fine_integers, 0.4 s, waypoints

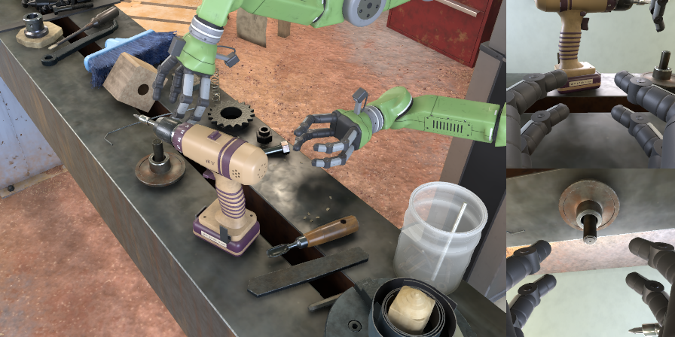R 713 -208 1040, 48 -1 -88, 2 100 -1, 69, tips 18 -43 147, 18 42 147, -18 43 147, -18 -43 146. L 498 -48 968, 99 10 3, 10 -99 -2, 41, tips 19 29 147, 18 -29 146, -18 -29 147, -18 29 147. Camera 994 608 1627, -37 -65 -66, -87 49 0
71260,-20827,103991,204,26451,-140,6913,1815,-4273,14657,1842,4240,14686,-1842,4265,14681,-1842,-4286,14637,49835,-4790,96832,-21244,-909,-21951,4131,1870,2854,14687,1842,-2877,14643,-1842,-2886,14703,-1842,2904,14697

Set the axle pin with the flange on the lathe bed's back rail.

70764,-20826,104383,206,26526,-139,6922,1816,-4299,14658,1842,4280,14687,-1842,4305,14682,-1842,-4326,14638,49924,-4789,96789,-21256,-911,-21938,4156,1866,2852,14692,1842,-2903,14624,-1842,-2824,14660,-1842,2827,14649
